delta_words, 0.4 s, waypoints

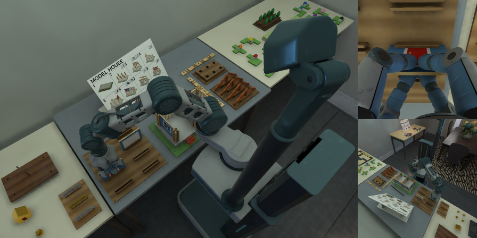R -300 916 376, 0 100 0, -100 0 9, 9, tips 0 -15 156, 15 0 156, 0 13 156, -13 0 156. Base. Camera 1819, 0 82 57, 100 0 0

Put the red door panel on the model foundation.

R right 20 up 60 away 10 tipaway 0 close 9t500510495i485500492m500484491r516500491 B501500500
